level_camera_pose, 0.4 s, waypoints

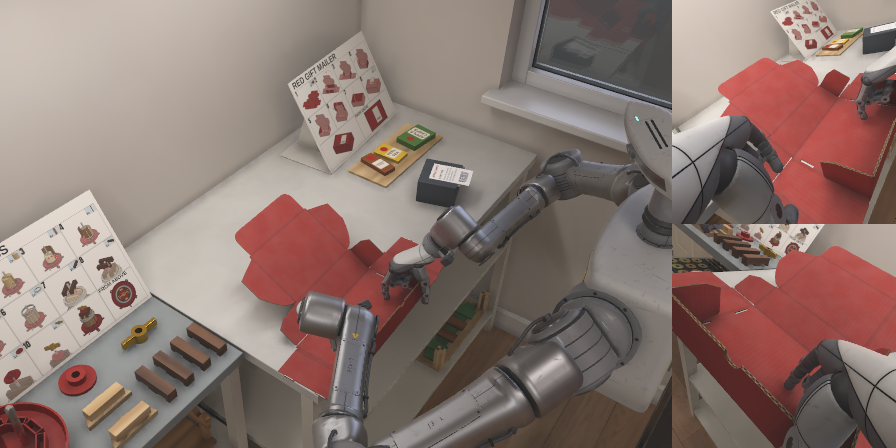R 183 1235 1197, 4 98 -20, -96 9 26, 51, tips 11 5 134, 16 96 135, 7 47 78, -11 43 70. L -1 1141 998, 23 97 10, 41 0 -91, 24, tips 15 -23 122, 17 -79 124, 7 -47 80, -11 -43 72. Base. Camera 1257, 1 64 77, 100 -1 0
R546809549504598480404509526051t500500500i500500500m500500500r500500500 L500785500523597510541500409024t500500500i500500500m500500500r500500500 B500500500

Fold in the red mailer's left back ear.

R546812549508597478405514526052i500502500r500500499 L486795505540590515558487420024t500499500
